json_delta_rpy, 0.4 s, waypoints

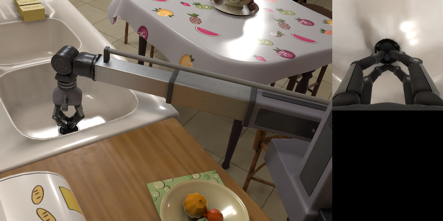R 367 840 741, -1 0 -100, 0 100 0, 5, tips 18 -12 144, 18 10 145, -18 4 146, -18 -5 145. Camera -678 728 1637, 77 -16 -62, -11 -99 12

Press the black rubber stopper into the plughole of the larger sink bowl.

{"arm": {"position": {"x": -0.2, "y": -0.8, "z": -2.7}, "rotation": {"roll": 0.2, "pitch": 0.3, "yaw": -0.1}, "grip": 0.00, "thumb": {"thumb_x": 0.0, "thumb_y": 22.0, "thumb_z": -12.0}, "index": {"index_x": 0.0, "index_y": -29.2, "index_z": -16.5}, "middle": {"middle_x": 0.0, "middle_y": -32.0, "middle_z": -22.0}, "ring": {"ring_x": 0.0, "ring_y": 31.9, "ring_z": -21.0}}}
